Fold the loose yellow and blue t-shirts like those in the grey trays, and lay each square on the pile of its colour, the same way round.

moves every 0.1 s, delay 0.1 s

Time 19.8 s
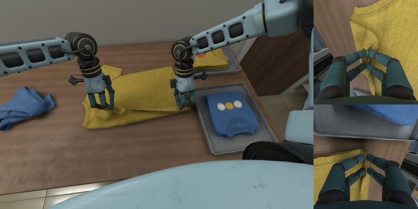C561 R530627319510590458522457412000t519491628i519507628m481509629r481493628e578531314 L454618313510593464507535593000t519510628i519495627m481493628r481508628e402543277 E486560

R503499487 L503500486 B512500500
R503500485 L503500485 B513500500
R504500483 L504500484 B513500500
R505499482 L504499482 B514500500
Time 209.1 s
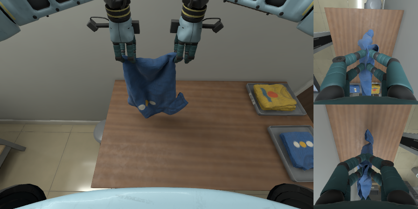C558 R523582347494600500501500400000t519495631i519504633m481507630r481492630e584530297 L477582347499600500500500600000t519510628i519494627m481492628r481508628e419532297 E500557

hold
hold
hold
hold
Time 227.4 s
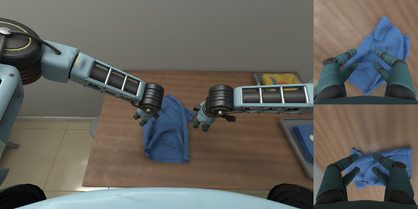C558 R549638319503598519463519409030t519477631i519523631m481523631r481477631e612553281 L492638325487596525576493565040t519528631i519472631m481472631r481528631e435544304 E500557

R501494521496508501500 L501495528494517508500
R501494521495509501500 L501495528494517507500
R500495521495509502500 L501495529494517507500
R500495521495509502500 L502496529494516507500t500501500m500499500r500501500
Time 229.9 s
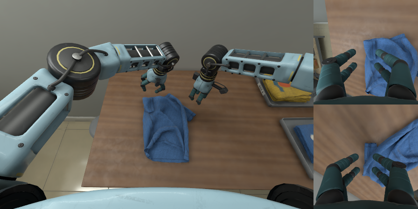C558 R550635344500600500434500425030t519477631i519523631m481523631r481477631e600555292 L495635359471595514596529504043t519530631i519470631m481471631r481529631e458557302 E500557

R499530499e498529501 L499530498e503531499
R499527499e499527501 L499527498e502529499
R499525498e499526501 L499525498e502527499
R499523498e499525501 L499523498e502526500
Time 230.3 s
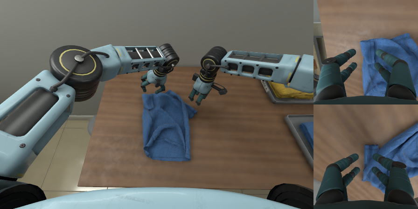C558 R550636344500600500434500425030t519477631i519523631m481523631r481477631e599556292 L495636359471595514596529504043t519530631i519470631m481471631r481529631e459558302 E500557

R499524499e499526501 L499524499e502527500
R499524499e499527501 L499524499e501528500
R499521499e500526500 L498521499e500527501
R499513499e500518500 L498513498
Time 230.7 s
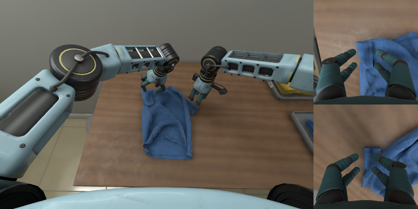C558 R550636344501600500434500425030t519477631i519523631m481523631r481477631e600555292 L495636359471595514596529504043t519530631i519470631m481471631r481529631e458557302 E500557

hold
hold
hold
L499500499
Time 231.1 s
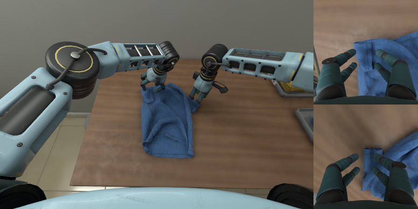C558 R550634344500600500434500425030t519477631i519523631m481523631r481477631e600553292 L495634359471595514596529504043t519530631i519470631m481471631r481529631e458555302 E500557

hold
hold
R500504499 L498503498499500500500
R500509498i500499500m500499500r500501500 L497506497498500501500
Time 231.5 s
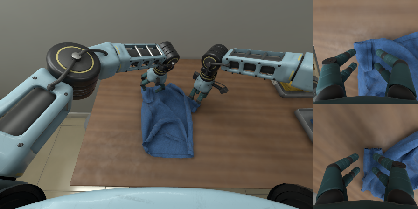C558 R550634344500600500434500425030t519477631i519523631m481523631r481477631e600554292 L495634359471595514596529504043t519530631i519470631m481471631r481529631e458555302 E500557

R501514498t500501500 L496510497497499502500
R501517499t500500501r500502500 L495512497496499502500
R502519499500500501500t500504499i500494498m500494498r500507498 L495513498495499502500
R501519499t500501500i500499500m500499500r500500499 L495514497495499502500
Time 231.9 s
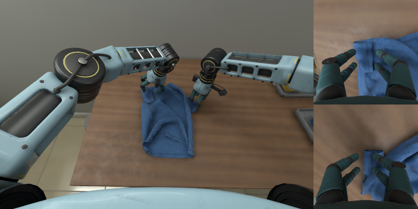C558 R551639344501600500434500425029t519477631i519522631m481522631r481479631e599556292 L493638359469594510595531503043t519530631i519470631m481471631r481529631e462560301 E500557

R501518498m500501500r500499500 L496512497496500502500
R501515498i500502501r500497501 L496510497497500502500
hold
hold
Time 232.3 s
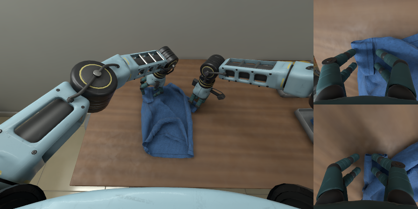C558 R552645344500600500434500425027t519478631i519521631m481521631r481479631e598559292 L492642359466594505594534502043t519530631i519470631m481471631r481529631e467565298 E500557

R499500499 L498500497
hold
hold
hold
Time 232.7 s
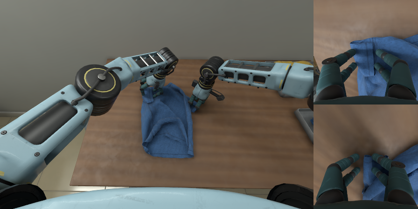C558 R552646344500600500434500425027t519478631i519521631m481522631r481478631e598559292 L492643358466594504594534502043t519530631i519470631m481471631r481529631e467565298 E500557

hold
R500500499
R499501499
R499502499
R499502499
R499502499
